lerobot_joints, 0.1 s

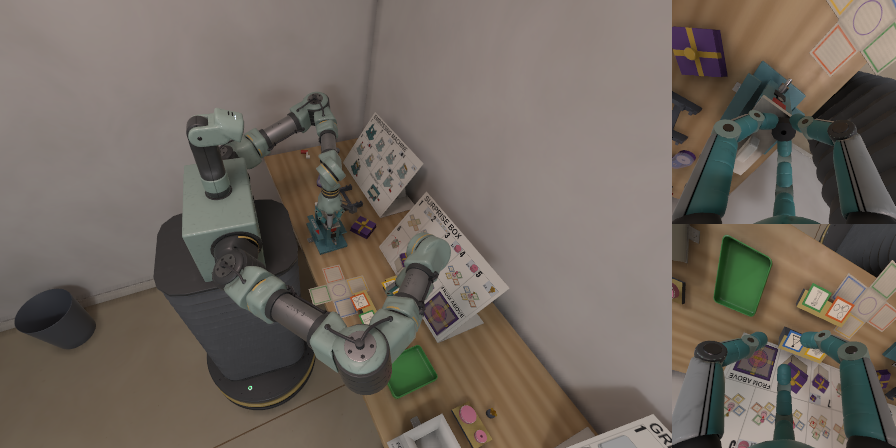R joints 119 58 -111 105 -110 108 100, 463 -340 220, 0 0 -100, 0 100 0, 44, tips 0 -30 146, 26 15 147, -26 15 147. L joints 107 23 -103 128 -109 90 -31, 357 60 154, 1 0 -100, -28 -96 0, 19, tips 0 16 145, 15 -8 144, -17 -9 145. Torso joints 387. Base. Camera 123 -667 1008, 22 63 -75, 96 -29 4
{"right_j1.pos": 118.6, "right_j2.pos": 57.7, "right_j3.pos": -111.5, "right_j4.pos": 105.1, "right_j5.pos": -109.9, "right_j6.pos": 108.3, "right_j7.pos": 99.8, "right_grip.pos": 31, "right_thumb_x.pos": 0.0, "right_thumb_y.pos": -30.0, "right_thumb_z.pos": 146.4, "right_index_x.pos": 25.7, "right_index_y.pos": 15.1, "right_index_z.pos": 146.6, "right_middle_x.pos": -25.8, "right_middle_y.pos": 15.1, "right_middle_z.pos": 146.7, "left_j1.pos": 107.2, "left_j2.pos": 23.2, "left_j3.pos": -103.3, "left_j4.pos": 127.8, "left_j5.pos": -108.6, "left_j6.pos": 90.1, "left_j7.pos": -31.1, "left_grip.pos": 13, "left_thumb_x.pos": 0.0, "left_thumb_y.pos": 16.0, "left_thumb_z.pos": 145.4, "left_index_x.pos": 14.8, "left_index_y.pos": -7.7, "left_index_z.pos": 144.3, "left_middle_x.pos": -17.4, "left_middle_y.pos": -9.3, "left_middle_z.pos": 145.2, "t1.pos": 387.0, "forward.pos": 0.0, "left.pos": 0.0, "turn_left.pos": 0.0}

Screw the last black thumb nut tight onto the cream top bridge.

{"right_j1.pos": 118.5, "right_j2.pos": 57.6, "right_j3.pos": -111.4, "right_j4.pos": 105.1, "right_j5.pos": -109.9, "right_j6.pos": 108.3, "right_j7.pos": 100.0, "right_grip.pos": 31, "right_thumb_x.pos": 0.0, "right_thumb_y.pos": -29.5, "right_thumb_z.pos": 146.5, "right_index_x.pos": 26.1, "right_index_y.pos": 15.3, "right_index_z.pos": 146.7, "right_middle_x.pos": -26.1, "right_middle_y.pos": 15.3, "right_middle_z.pos": 146.8, "left_j1.pos": 109.8, "left_j2.pos": 23.1, "left_j3.pos": -106.2, "left_j4.pos": 128.0, "left_j5.pos": -105.9, "left_j6.pos": 86.5, "left_j7.pos": -65.5, "left_grip.pos": 13, "left_thumb_x.pos": 0.0, "left_thumb_y.pos": -13.1, "left_thumb_z.pos": 126.5, "left_index_x.pos": -16.3, "left_index_y.pos": 8.7, "left_index_z.pos": 119.4, "left_middle_x.pos": 16.6, "left_middle_y.pos": 11.5, "left_middle_z.pos": 118.2, "t1.pos": 387.1, "forward.pos": 0.0, "left.pos": 0.1, "turn_left.pos": 0.0}
